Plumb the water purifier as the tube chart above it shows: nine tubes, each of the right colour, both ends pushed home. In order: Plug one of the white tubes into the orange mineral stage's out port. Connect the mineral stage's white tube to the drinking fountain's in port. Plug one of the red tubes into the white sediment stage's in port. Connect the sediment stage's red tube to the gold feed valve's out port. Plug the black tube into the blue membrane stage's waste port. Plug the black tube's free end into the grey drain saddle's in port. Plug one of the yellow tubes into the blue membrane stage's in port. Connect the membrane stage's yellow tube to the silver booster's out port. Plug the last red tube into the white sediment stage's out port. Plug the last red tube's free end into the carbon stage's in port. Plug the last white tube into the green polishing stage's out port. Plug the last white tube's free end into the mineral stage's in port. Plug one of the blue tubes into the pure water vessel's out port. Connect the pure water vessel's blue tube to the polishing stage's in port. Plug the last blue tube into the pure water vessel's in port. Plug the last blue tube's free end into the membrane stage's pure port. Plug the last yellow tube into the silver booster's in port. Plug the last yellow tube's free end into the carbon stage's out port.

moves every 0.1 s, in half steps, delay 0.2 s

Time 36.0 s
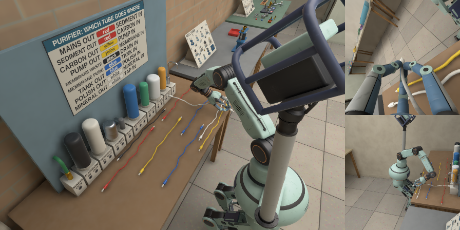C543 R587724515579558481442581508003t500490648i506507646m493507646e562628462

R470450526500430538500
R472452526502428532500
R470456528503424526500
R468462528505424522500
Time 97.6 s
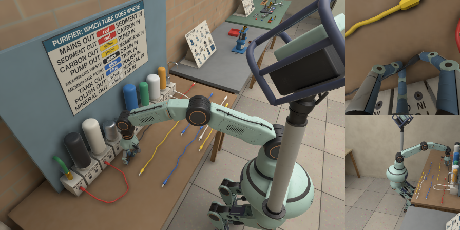C543 R442737427498600496402498480031t500492646i544525646m490505647e525647418

R502498504477494511500i500501502
R502492504467492516500i501502501
R504488506463494522500
R504488506462496526500i501500499
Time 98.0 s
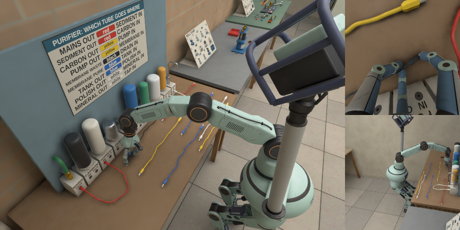C543 R442736427491598480404487477031t500492646i545526648m491505647e527644423

R504488506464498528500
R504488506464500528500
R504488506462500528500
R502490506458496528500i500500499
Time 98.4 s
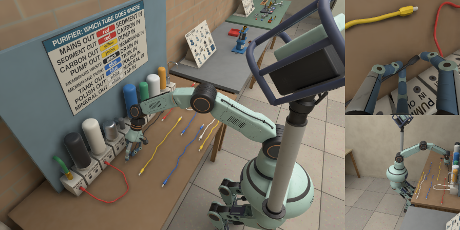C543 R442734427476587458408465481031t500492646i545527647m491505647e531640429

R502492506456494530500
R504492506454496533500
R502492504462498530500
R502496504473500522500
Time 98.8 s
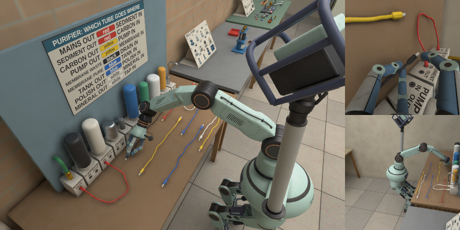C543 R442731428459560431420440496031t500492646i545526646m491505647e533644440

R500498502483502515500
hold
hold
hold
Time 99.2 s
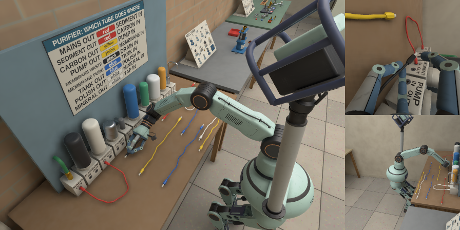C543 R442730428452545424428431505031t500492646i545526646m491505647e533648443

hold
hold
R502502498
hold
R500500498
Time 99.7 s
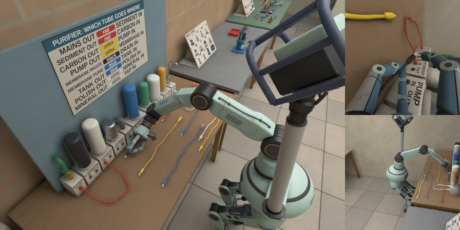C543 R442730428452544424428431505031t500492646i545526646m491505647e533648443

hold
hold
Ri499499500m501500500
Ri487492500m504498498
